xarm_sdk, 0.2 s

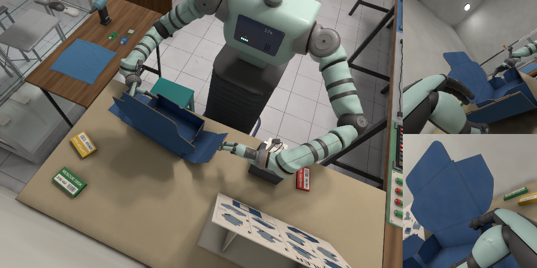R 501 -259 74, 7 98 -19, 99 -6 8, 80, tips 16 -7 104, 18 84 106, 6 88 105. L 539 100 119, -4 -62 -78, -32 75 -58, 44, tips 13 -11 104, 18 -68 105, 4 -68 105. Base. Camera 929 127 905, -45 -15 -88, -47 88 9
right.set_servo_cartesian([500.8, -259.1, 74.4, 156.1, -78.3, 110.1])
right.set_gripper_position(844)
right.move_thumb(15.8, -6.7, 104.2)
right.move_index(18.0, 83.8, 105.9)
right.move_middle(6.4, 87.9, 105.0)
left.set_servo_cartesian([538.5, 99.9, 118.9, -143.4, -13.6, -166.5])
left.set_gripper_position(465)
left.move_thumb(12.7, -11.2, 104.2)
left.move_index(17.7, -67.8, 105.5)
left.move_middle(3.5, -67.9, 105.3)
base.move(0.0, 0.0, 0.0)

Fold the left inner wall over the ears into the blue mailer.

right.set_servo_cartesian([501.0, -259.0, 71.6, 157.3, -78.2, 109.0])
right.move_thumb(12.6, -7.3, 104.0)
right.move_index(18.0, 86.0, 105.2)
right.move_middle(3.4, 85.9, 105.6)
left.set_servo_cartesian([531.3, 106.9, 90.6, -141.4, -14.1, -167.0])
left.move_thumb(13.0, -11.0, 104.1)
left.move_index(17.7, -67.6, 105.5)
left.move_middle(3.5, -68.1, 105.3)
base.move(0.1, 0.0, 0.0)
